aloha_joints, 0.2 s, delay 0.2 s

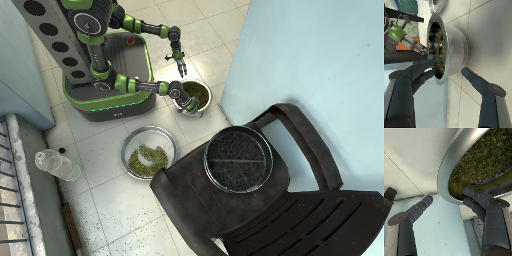R joints 15 -17 103 -27 -46 -91, 471 -320 131, 54 18 -82, -19 98 9, 57, tips 0 -38 145, 12 37 146, -12 36 146. L joints -19 -3 86 21 -74 -70, 427 -57 127, 8 -88 -47, -5 46 -88, 52, tips 0 35 146, 12 -34 147, -12 -34 146. Torso joints 10. Camera 230 -930 1290, 13 39 -91, 97 -23 4
[-0.331, -0.058, 1.500, 0.366, -1.295, -1.221, 0.41, 0.000, 0.035, 0.146, 0.012, -0.034, 0.147, -0.012, -0.034, 0.146, 0.268, -0.293, 1.797, -0.471, -0.810, -1.582, 0.45, 0.000, -0.038, 0.145, 0.012, 0.037, 0.146, -0.012, 0.036, 0.146, 0.010]

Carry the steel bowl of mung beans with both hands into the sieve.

[-0.402, -0.027, 1.431, 0.348, -1.231, -1.145, 0.30, 0.000, 0.027, 0.146, 0.012, -0.026, 0.147, -0.012, -0.027, 0.146, 0.260, -0.271, 1.649, -0.539, -0.705, -1.485, 0.35, 0.000, -0.030, 0.145, 0.012, 0.029, 0.146, -0.012, 0.029, 0.146, 0.010]
